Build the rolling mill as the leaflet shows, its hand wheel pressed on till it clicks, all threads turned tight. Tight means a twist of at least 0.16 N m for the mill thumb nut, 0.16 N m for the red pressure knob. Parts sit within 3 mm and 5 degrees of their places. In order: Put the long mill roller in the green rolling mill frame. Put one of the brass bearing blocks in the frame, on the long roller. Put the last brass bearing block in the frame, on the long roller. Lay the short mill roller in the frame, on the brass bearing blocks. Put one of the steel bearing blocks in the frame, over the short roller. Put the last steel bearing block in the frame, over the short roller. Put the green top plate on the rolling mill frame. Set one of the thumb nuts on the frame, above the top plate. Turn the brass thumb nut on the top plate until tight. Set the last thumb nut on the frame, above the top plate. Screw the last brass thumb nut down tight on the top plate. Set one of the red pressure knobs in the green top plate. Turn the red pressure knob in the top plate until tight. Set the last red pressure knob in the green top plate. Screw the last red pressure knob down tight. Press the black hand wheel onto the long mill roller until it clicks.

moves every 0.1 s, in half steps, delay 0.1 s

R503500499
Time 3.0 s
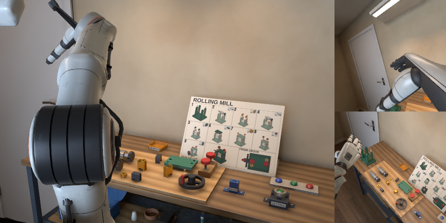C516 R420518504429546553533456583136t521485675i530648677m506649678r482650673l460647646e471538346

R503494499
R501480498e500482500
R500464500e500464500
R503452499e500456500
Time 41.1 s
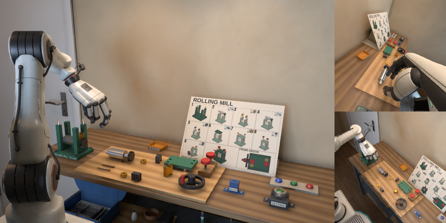C516 R428605573504597524590507456036t521538676i533595678m509595678r486557594l470555585e406519471

R605520435522512491500
R605520435513512491500
R606520440501512494500
R609518444489512495500
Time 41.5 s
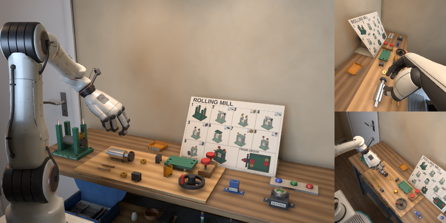C516 R450609560510592538586511451036t521538676i533595678m509595678r486557594l470555585e411513452

R609516448473512500500
R611518449462512506500
R614520453455512514500
R613520454452512521500
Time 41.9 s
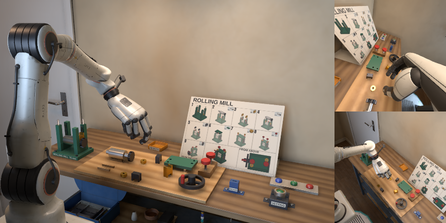C516 R474614547509598517582503443036t521538676i533595678m509595678r486557594l470555585e415514455

R608522454455510520500
R601526455463508518500
R583532462477506511500
R561536470488504506500
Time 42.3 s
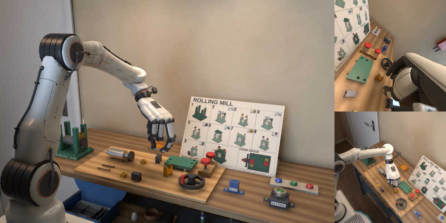C516 R496619536493599488578498437036t521538676i533595678m509595678r486557594l470555585e428520471

R536536480
R518530491
R504518495499500497500
R501506498
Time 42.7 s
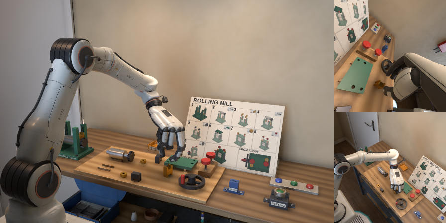C516 R503626532491598485577498436036t521538676i533595678m509595678r486557594l470555585e433524475

hold
hold
R498510499
R498522499
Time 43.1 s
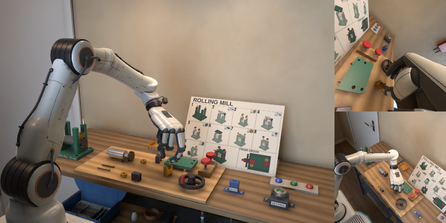C516 R503627532491598485577497436036t521538676i533595678m509595678r486557594l470555585e434524476

R499534497
R499540497
R499540497
R501532498t500502500i500496500m500497500
